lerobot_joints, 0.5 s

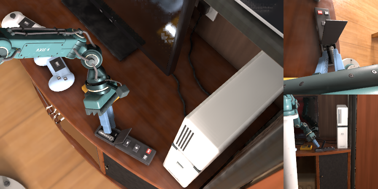R joints -2 103 39 51 43 31, 502 -154 45, -24 -58 -78, -83 -30 47, 16. Camera 297 -433 1008, 32 28 -91, 74 -67 6
{"j1.pos": -2.0, "j2.pos": 103.3, "j3.pos": 38.6, "j4.pos": 51.0, "j5.pos": 43.1, "j6.pos": 30.8, "grip.pos": 14}

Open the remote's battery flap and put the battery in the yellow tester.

{"j1.pos": -1.6, "j2.pos": 102.7, "j3.pos": 41.3, "j4.pos": 50.6, "j5.pos": 41.8, "j6.pos": 32.3, "grip.pos": 14}
